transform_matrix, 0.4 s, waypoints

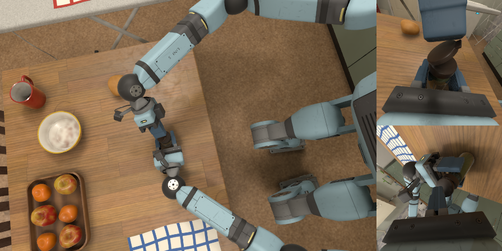R 652 -198 136, -24 67 -71, -17 -75 -64, 0. L 642 -195 57, 0 -98 -21, -100 0 0, 42. Camera 583 -34 920, -3 -21 -98, -98 21 -1
right matrix: 0.957 -0.172 -0.236 0.652 0.030 -0.746 0.666 -0.198 -0.290 -0.644 -0.708 0.136; gripper: 0.000
left matrix: -0.001 -1.000 -0.002 0.642 -0.210 0.002 -0.978 -0.195 0.978 -0.001 -0.210 0.057; gripper: 0.042

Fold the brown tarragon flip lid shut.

right matrix: 0.956 -0.173 -0.239 0.626 0.032 -0.745 0.667 -0.190 -0.293 -0.645 -0.706 0.122
left matrix: 0.000 -1.000 -0.001 0.642 -0.211 0.001 -0.978 -0.195 0.978 0.000 -0.211 0.057; gripper: 0.029
